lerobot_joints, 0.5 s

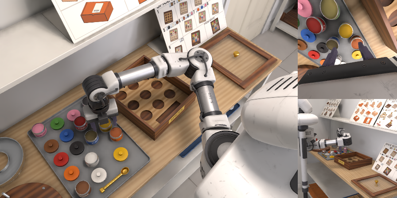R joints 46 99 -81 115 -78 94 -80, 661 99 95, -1 1 -100, -48 -88 0, 66. Torso joints 562. Base. Camera 206 351 967, 39 -42 -82, -73 -68 1
{"j1.pos": 45.7, "j2.pos": 98.6, "j3.pos": -80.6, "j4.pos": 115.5, "j5.pos": -77.7, "j6.pos": 94.4, "j7.pos": -80.4, "grip.pos": 60, "t1.pos": 561.8, "forward.pos": 0.0, "left.pos": 0.0, "turn_left.pos": 0.0}

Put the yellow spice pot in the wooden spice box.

{"j1.pos": 46.6, "j2.pos": 96.5, "j3.pos": -84.1, "j4.pos": 110.5, "j5.pos": -81.4, "j6.pos": 92.6, "j7.pos": -82.1, "grip.pos": 60, "t1.pos": 561.8, "forward.pos": 0.0, "left.pos": -0.1, "turn_left.pos": 0.0}
